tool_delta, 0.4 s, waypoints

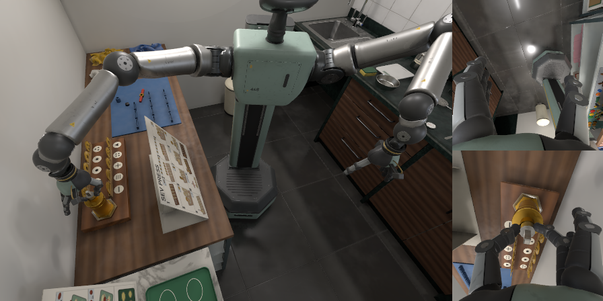R -460 745 354, 1 100 0, -84 1 -54, 20, tips 0 -21 144, 23 79 145, 0 17 146, -23 79 145. L 564 691 445, 0 100 0, -100 0 2, 126, tips 0 76 145, 23 -74 147, 0 -74 147, -23 -74 147. Base. Camera 1706, 3 79 61, 100 -4 0

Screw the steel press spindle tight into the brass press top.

R499500500500500500484t500514495i500500500m500479491r500500500 L499500500500500500500 B500500499
